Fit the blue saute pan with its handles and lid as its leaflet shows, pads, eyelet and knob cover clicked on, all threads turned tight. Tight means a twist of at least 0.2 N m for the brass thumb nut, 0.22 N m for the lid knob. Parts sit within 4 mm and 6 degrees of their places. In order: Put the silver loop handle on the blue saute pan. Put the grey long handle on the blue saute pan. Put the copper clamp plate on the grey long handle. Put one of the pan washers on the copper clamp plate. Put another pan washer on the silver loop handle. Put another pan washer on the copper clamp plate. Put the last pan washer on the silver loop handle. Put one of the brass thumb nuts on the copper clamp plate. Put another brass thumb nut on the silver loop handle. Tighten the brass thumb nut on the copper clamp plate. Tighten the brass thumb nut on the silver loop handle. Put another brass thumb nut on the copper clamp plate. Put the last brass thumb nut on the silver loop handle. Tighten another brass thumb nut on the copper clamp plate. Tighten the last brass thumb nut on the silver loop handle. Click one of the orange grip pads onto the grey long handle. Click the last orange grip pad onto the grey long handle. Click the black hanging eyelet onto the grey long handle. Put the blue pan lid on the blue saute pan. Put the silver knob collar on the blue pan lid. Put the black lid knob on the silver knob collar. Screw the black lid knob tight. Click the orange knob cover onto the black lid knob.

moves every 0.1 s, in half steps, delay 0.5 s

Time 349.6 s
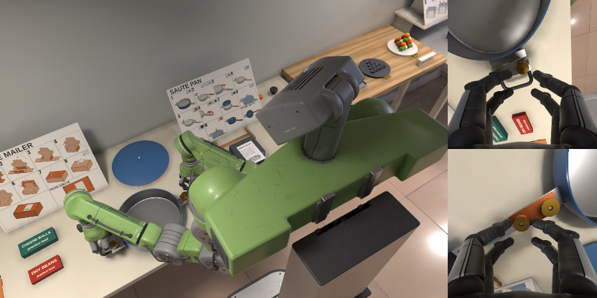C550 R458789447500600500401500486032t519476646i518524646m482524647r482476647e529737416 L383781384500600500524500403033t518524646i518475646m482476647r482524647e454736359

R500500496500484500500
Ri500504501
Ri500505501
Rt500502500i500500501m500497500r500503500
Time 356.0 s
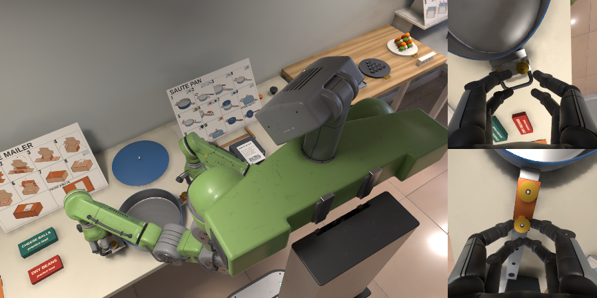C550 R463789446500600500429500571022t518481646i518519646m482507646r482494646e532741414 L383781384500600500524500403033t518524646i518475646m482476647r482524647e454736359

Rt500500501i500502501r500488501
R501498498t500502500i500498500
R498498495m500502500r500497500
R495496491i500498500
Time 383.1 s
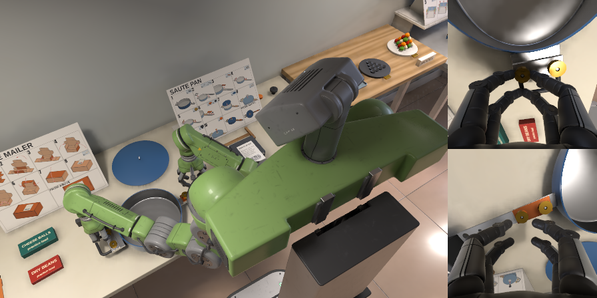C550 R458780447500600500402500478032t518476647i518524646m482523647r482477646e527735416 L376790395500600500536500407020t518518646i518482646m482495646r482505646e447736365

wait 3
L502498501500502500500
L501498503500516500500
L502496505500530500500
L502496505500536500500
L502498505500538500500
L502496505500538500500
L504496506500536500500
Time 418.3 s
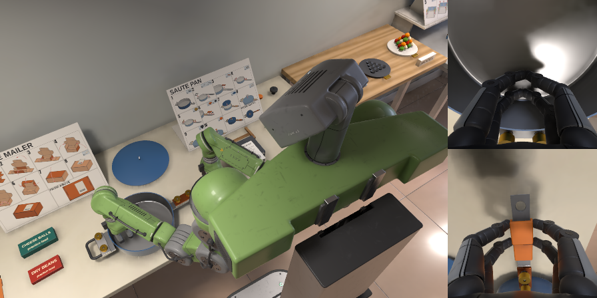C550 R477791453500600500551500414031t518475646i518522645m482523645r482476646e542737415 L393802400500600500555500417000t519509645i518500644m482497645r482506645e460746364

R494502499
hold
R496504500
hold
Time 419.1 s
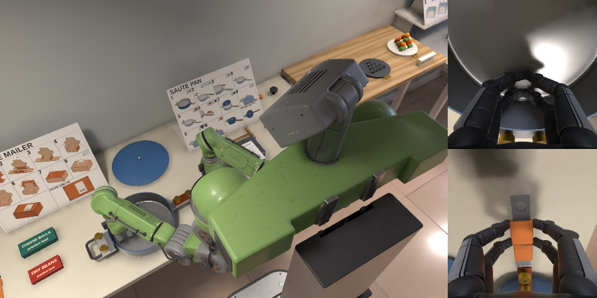C550 R477791453500600500551500414031t518475645i518522645m482523645r482476646e542737415 L393802400500600500555500417000t519509645i518500644m482497645r482506645e460746364

R499514502 L501526503
R499516502
R497518503
R497522503
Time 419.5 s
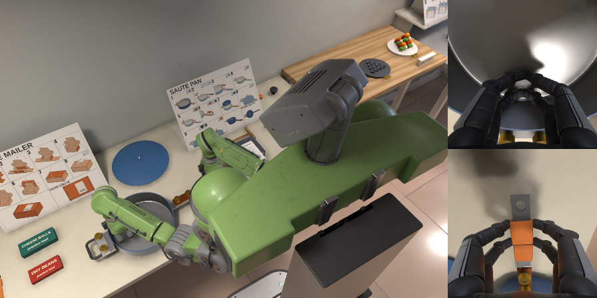C550 R477792453500600500551500414031t518475645i518522645m482523645r482476646e542737415 L393802400500600500555500417000t519509645i518500644m482497645r482506645e460746364

R499528502
hold
R499526502499500497500
hold
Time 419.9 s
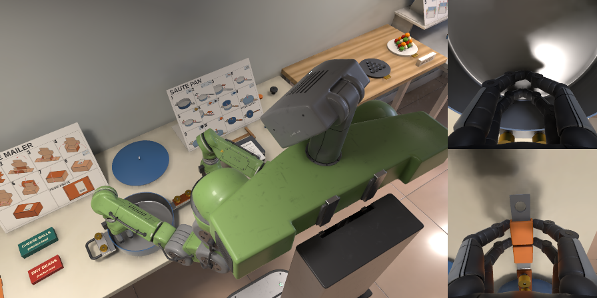C550 R477793453499600500551501414031t518475645i518522645m482524645r482477646e542738415 L393802400500600500555500417000t519508645i518499644m482497645r482505645e460746364

hold
R501516503 L501522503
R501508503 L501518503
R499502502 L501514503
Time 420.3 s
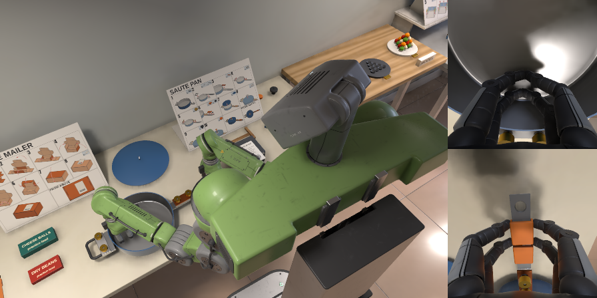C550 R476793453499600501551501414031t518476645i518523645m482524645r482477645e542738415 L393802400499600501555501417000t519508645i518499644m482496645r482505645e460746364

R499496502i500457476 L501510503
R499494502
R499490502
L502510501r500458468
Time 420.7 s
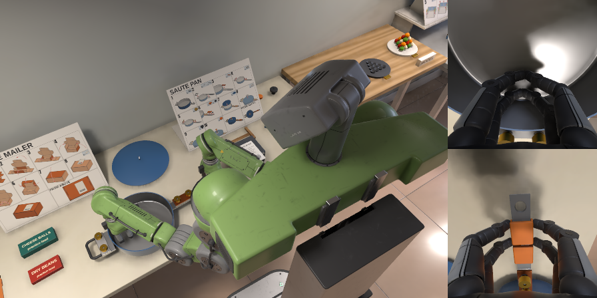C550 R476793453500600500551501414031t518476645i518522645m482524645r482477645e542738415 L393802400500600500555501417000t519508645i518499644m482496645r482505645e460746364

hold
hold
hold
R502498501 L502502496
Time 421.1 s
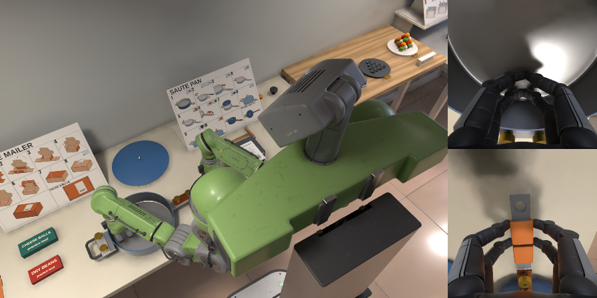C550 R476793453500600500551500414031t518475645i518522645m482524646r482477645e542738415 L392802400500600500555500417000t519508645i518499644m482497645r482506645e460746364

R502502501t500523491i500466484m500465484r500535484 L502494495
R503502499t500508497i500487496m500487496r500513496 L503488493
R503496499t500499500i500500501m500500501r500499500 L504482491i500539468r500458467
R503478499t500499500i500501500m500501500r500499500 L504478491
R503456499t500501500i500499500m500499500r500501500 L503480493
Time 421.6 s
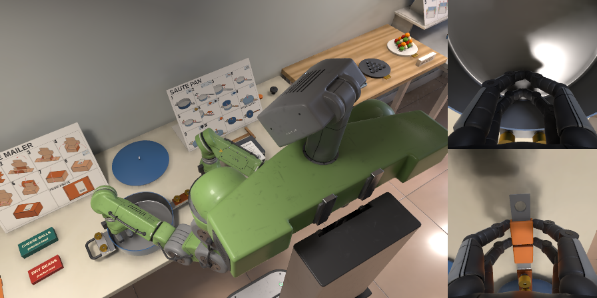C550 R476792453500600500551500414031t518475645i518522645m482524646r482477645e542737414 L392801400500600500555500417000t519508645i518499644m482497645r482506645e460746364

R503436499i500498499m500498499
R512432503500502500500i500501500m500500499r500499500 L503496499
R548444525500504500500i500503500m500501500
R587460551498506499500t500499501m500502501 Lt500475485i500533476m500534476r500464475
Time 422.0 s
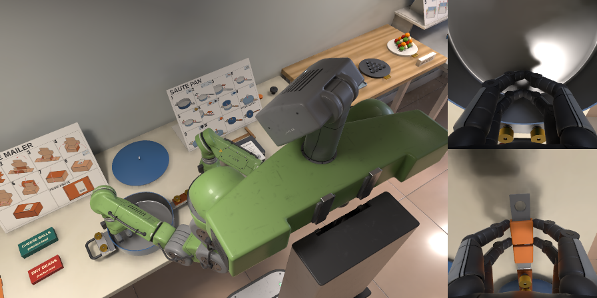C550 R476793453500600500551500414035t518473646i518524646m482526647r482475646e543738414 L393799399500600500555500417000t519507645i518499645m482497645r482506646e461746363

R613478567499506497500r500498501 Lt500481490i500525484m500526484r500472483
R621490573499506497500 Lt500488494i500516491m500517491r500482490
R623500574499506497500 L503498499t500495497i500506496m500507496r500492495
R621502573499506497500t500499500 Lt500500499i500500499m500500499r500498498
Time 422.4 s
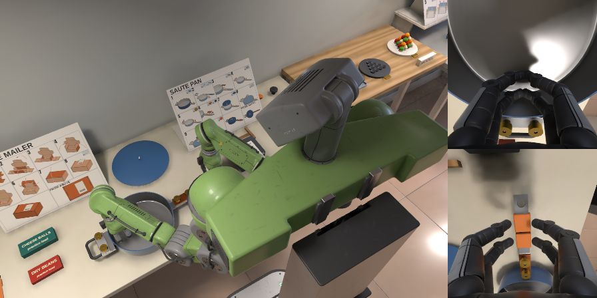C550 R477779454499600501550501414033t518475645i518524646m482525646r482475646e542733415 L393797398500600500555500417000t519507645i518499645m482497645r482506646e461745363

R619502572501504498500i500501501 Li500500499
R621502573501504498500 Lr500498499
R621502573501506498500
R623502574501506498500
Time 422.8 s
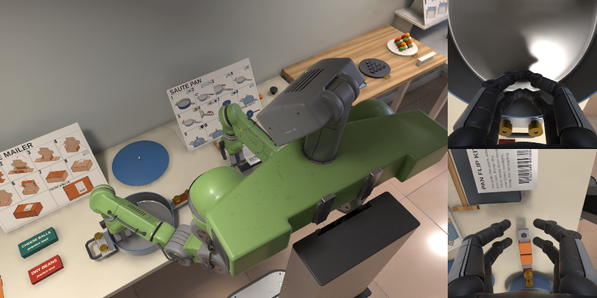C550 R500775468499600500546501411036t518474646i518526646m482527647r482473647e553732416 L393797398500600500555500417000t519508646i518498645m482496645r482506646e461745363

R623502574501506498500 L503498499r500497499
R621502573501506498500
R621502573e528480545 Le499502502
R621502573501504498500
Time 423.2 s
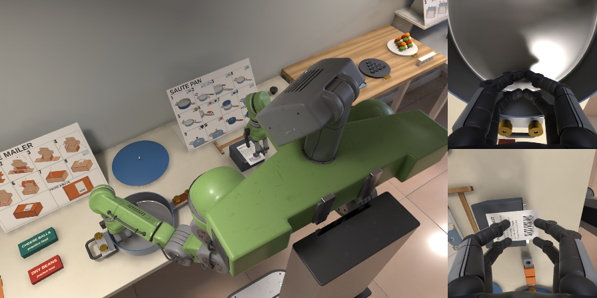C550 R525775484499600500543500410038t518473646i518527647m482527647r482473647e562732419 L393797398500600500555500417000t519510645i518496645m482494645r482507645e460745363

R619506572501506498500
R617516571501506498500
R609532565501506498500 Li500502500
R594548554503506499500 Lt500498500
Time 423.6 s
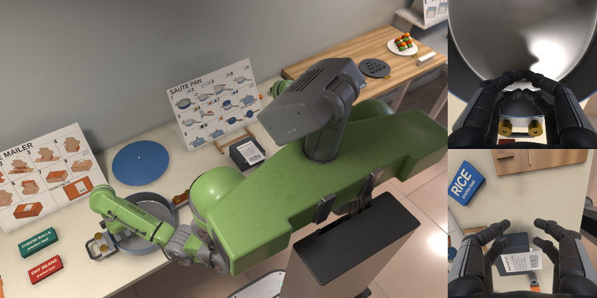C550 R549775499499600500539500408038t518473646i518527647m482527647r482473647e569730425 L393797398500600500555500417000t519510645i518496645m482494645r482508646e461745363

R560556533503506499500 Lm500503499
R529552515 Lt500497499i500503499
R508532501 Lr500496499
hold
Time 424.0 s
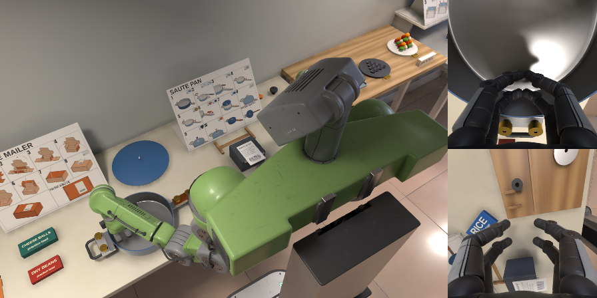C550 R574777514500600499536499407038t518473646i518527647m482527647r482473647e576726437 L393797398500600500555500417000t519510645i518496645m482494645r482508646e461746363

R499502497
hold
R501502498
R502514496
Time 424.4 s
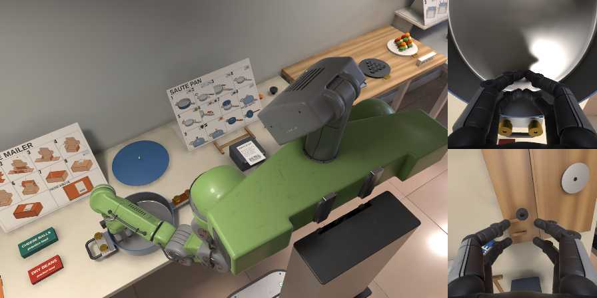C550 R585788521500600499533499406038t518473646i518527647m482527647r482473647e581728444 L393797398500600500555500417000t519509646i518496646m482494645r482508646e461746363

R500530496
R500536496
R499534497
R501532498
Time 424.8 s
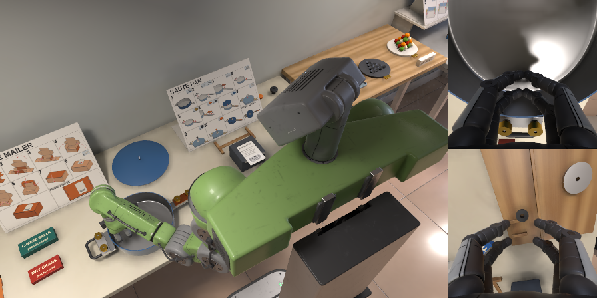C550 R584789521500600500533500406038t518473646i518527647m482527647r482473647e581729444 L393797398500600500555500417000t519509646i518496646m482494645r482507646e461746363

R501528498
R501516498
R501506498
hold
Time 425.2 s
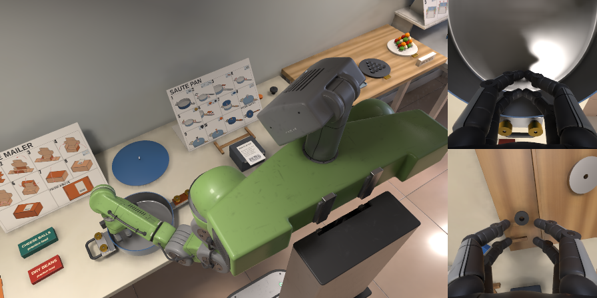C550 R584795520500600500533500406038t518473646i518527647m482527647r482473647e581730443 L393797398500600500555500417000t519509646i518496646m482494645r482507646e461746363

Rt500502500i500497500m500497500r500503500
Rt500504500i500494500m500495500r500505500
Rt500504500m500495500r500505500
Rt500504501i500494500m500495500r500505500
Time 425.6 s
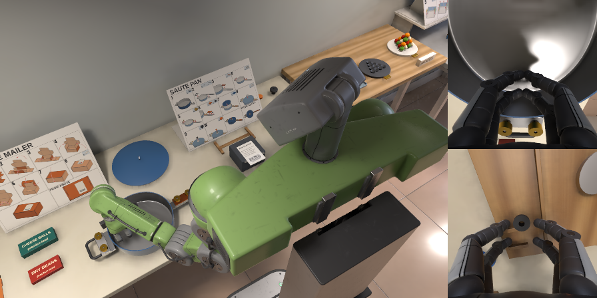C550 R584800520500600500533500406038t518473646i518527647m482527647r482473647e581732443 L393797398500600500555500417000t519509646i518496646m482494645r482507646e461746363

Rt500504501i500494500m500495500r500505500
Rt500505500i500494500m500495500r500505500
Rt500506500i500494500m500495500r500505500
Rt500501499i500499499m500495500r500506500
Rm500495500r500506500
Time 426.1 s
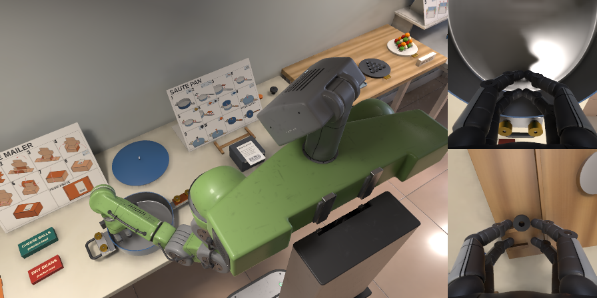C550 R584800520500600500533500406029t518477646i518522647m482522647r482477647e581732443 L393797398500600500555500417000t519509646i518496646m482494645r482507646e461746363

Rm500495500r500506500
Rm500495500r500506500
Ri500499500m500494500r500506500
Rm500494500r500506500
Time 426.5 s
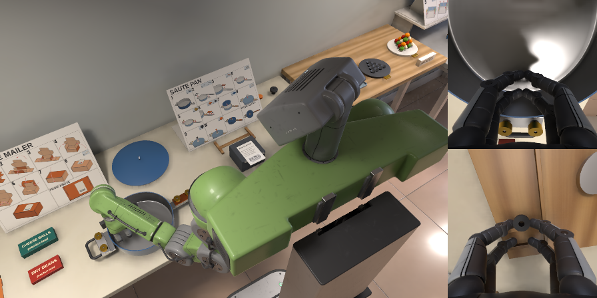C550 R584800520500600500533500406022t518480648i518518648m482516647r482483647e581732443 L393797398500600500555500417000t519509646i518496646m482494645r482507646e461746363

Rm500494500r500505500
Rt500504499i500494498m500496498r500505498
Rt500509497i500486495m500489494r500512494
Rt500514495i500479491m500482489r500518489
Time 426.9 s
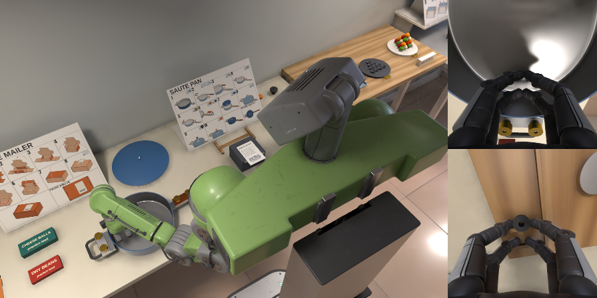C550 R584800520500600500533500406024t518479647i518519647m482511647r482490647e581732443 L393797398500600500555500417000t519509646i518496646m482494645r482507646e461746363

Rt500514495r500518490
R501496498t500514495i500480492m500482490r500518490
R501490498
R501482498t500514495
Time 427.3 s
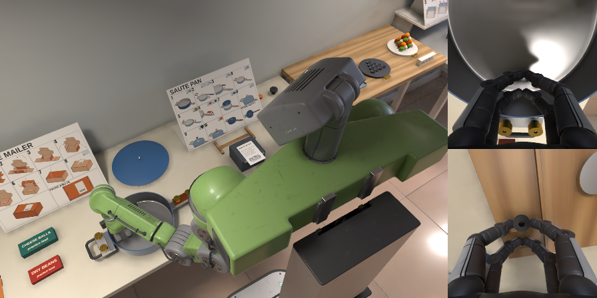C550 R584800520500600500533500406023t518480646i518518647m482507647r482494647e581732443 L393797398500600500555500417000t519509646i518496646m482494645r482507646e461746363

R501474498
R501468498 Lt500497499i500504499
R501466498
R502470496
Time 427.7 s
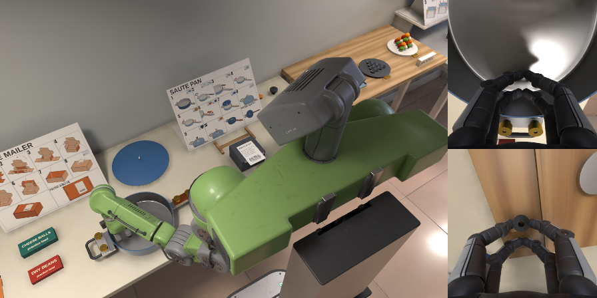C550 R584799520500600500533500406020t518480646i518517646m482506646r482495646e581732443 L393797398500600500555500417000t519509646i518496646m482494645r482507646e461746363

R501480498
Lt500497499
hold
hold
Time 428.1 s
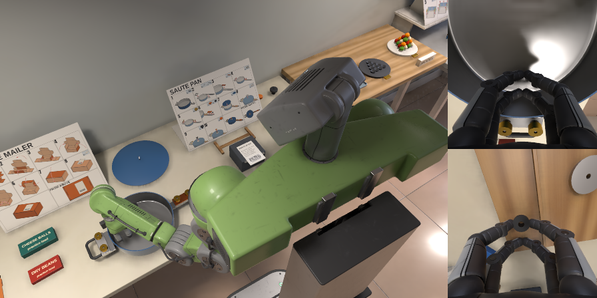C550 R584794521500600500533500406020t518481646i518517646m482506646r482495646e581731443 L393797398500600500555500417000t519509646i518496646m482494645r482507646e461746363

hold
hold
R502498495
R502496495
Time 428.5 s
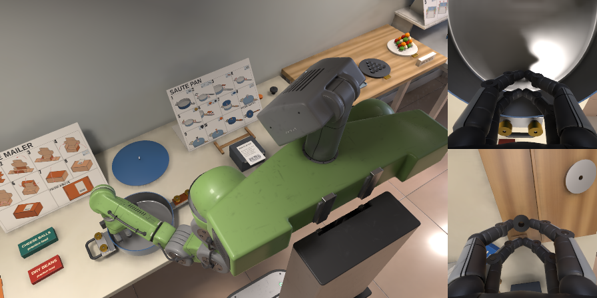C550 R584791520500600500533500406020t518481646i518517646m482506646r482495646e581730443 L393797398500600500555500417000t519509646i518496646m482494645r482507646e461746363

Li500503498
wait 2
R494472493500520500500 Li500503499m500504499
R482446486500542500500
R461438474500558500500
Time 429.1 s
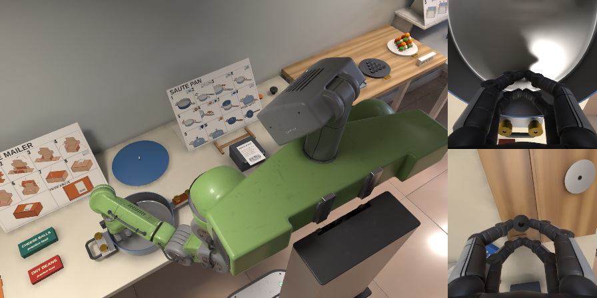C550 R584791520500600500533500406020t518481646i518517646m482506646r482495646e581730443 L393797398500600500555500417000t519509646i518496646m482494645r482507646e461746363

R441446461499568502500
R424460449499574502500
R411472444498574499500
R403486438497572501500
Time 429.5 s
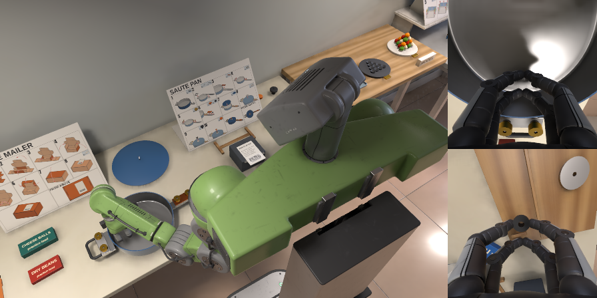C550 R584787520500600500524500403020t518481646i518517646m482506646r482495646e581729442 L393797398500600500555500417000t519509646i518496646m482494646r482507646e461746363

R397492435497572501500
R394498434497572501500
R394498434499570502500
R394500432499570502500e471510466 Le499502502
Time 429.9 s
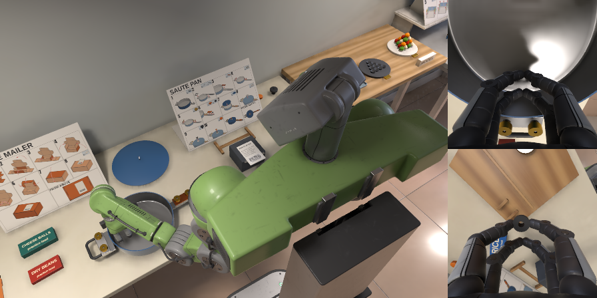C550 R571777511500600501475501403020t518481646i518517646m482506646r482495646e576730436 L393797398500600500555500417000t519509646i518496646m482494646r482507646e461746363

R396500433499570502500e471502472
R396500433497570501500e471498476
R396500433497570501500e469500482
R396500433499570502500e467498486
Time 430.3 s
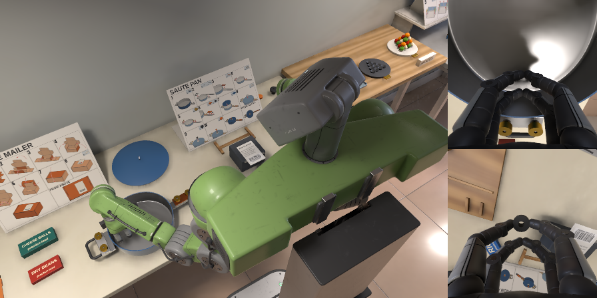C550 R549776498500600501431501428020t518481646i518517646m482506646r482495646e570734428 L393797398500600500555500417000t519509646i518496646m482494646r482507646e461746363

R395500435499570502500e464502487
R397502435499570502500e463506490 Le499494502
R402508435499572502500e460508491
R408518440501574503500e459514493 Le499496502
